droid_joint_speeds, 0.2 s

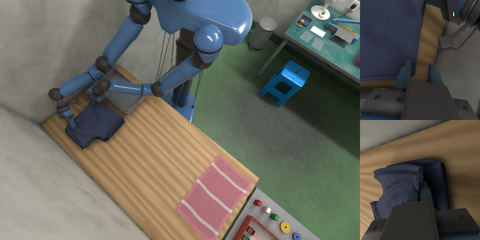R joints 12 48 42 32 -76 -17, 756 -240 58, 34 45 -82, 11 -89 -44, 9. L joints -44 34 77 1 -72 58, 568 -261 113, 44 -45 -78, 10 -83 54, 38. Torso joints 627. Base. Camera 656 474 1178, -32 -18 -93, -64 77 8

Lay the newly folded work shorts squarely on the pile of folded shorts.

[-0.01, -0.02, 0.12, -0.06, -0.06, 0.05, 0.75, 0.09, -0.16, 0.53, 0.06, -0.38, -0.08, 0.60, 0.000, 0.000, 0.000, 0.00]
